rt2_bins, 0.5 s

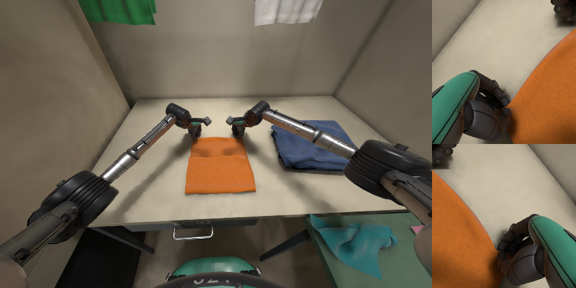R 627 -140 854, -8 -3 -100, 96 28 -9, 4, tips 17 46 117, 21 62 123, 4 68 123, -13 70 122, -28 72 109. L 628 65 855, -8 3 -100, -95 30 8, 6, tips 17 -45 118, 20 -62 123, 4 -69 124, -13 -70 121, -27 -73 109. Base. Head -3 41. Camera 119 -5 1343, 69 -4 -72, -5 -100 0

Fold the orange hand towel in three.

0 123 127 128 126 136 128 255 128 132 128 128 123 128 128 122 128 128 123 128 128 123 128 123 130 128 130 138 128 255 128 123 127 128 133 127 128 133 127 128 134 128 128 134 128 128 128 128 128 128
